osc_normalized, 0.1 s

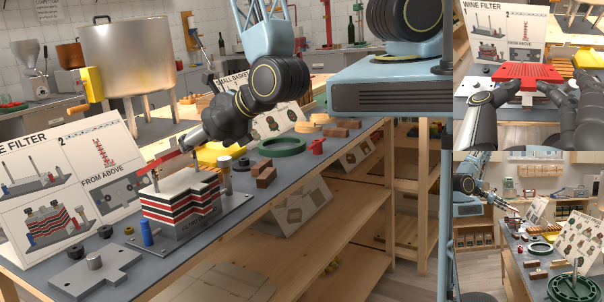R 439 352 224, 86 -12 -50, -14 -99 0, 25, tips 0 -26 175, 30 95 176, 0 23 177, -30 96 176. Base. Camera -110 1036 472, 54 -79 -30, -84 -52 -13

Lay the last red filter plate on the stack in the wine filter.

[-0.001, -0.003, -0.045, 0.000, 0.000, 0.000, 0.86, 0.000, 0.000, 0.000, 0.000, 0.000, 0.000, 0.000, 0.000, 0.000, 0.000, 0.000, 0.000, 0.000, 0.000, 0.000]
